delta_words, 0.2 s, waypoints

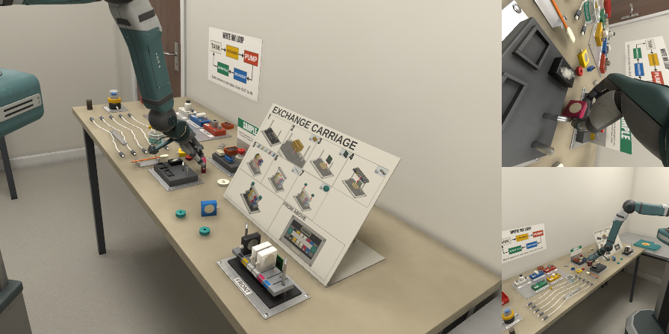R -121 507 1123, 59 81 7, -12 -1 99, 22, tips 15 21 124, 15 72 125, 6 44 72. Base. Camera 541, 3 42 91, 100 -7 0

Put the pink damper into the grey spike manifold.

R right 1 down 1 cw 7 tipleft 9 close 15t501506499i500494499m500500497 B500500500
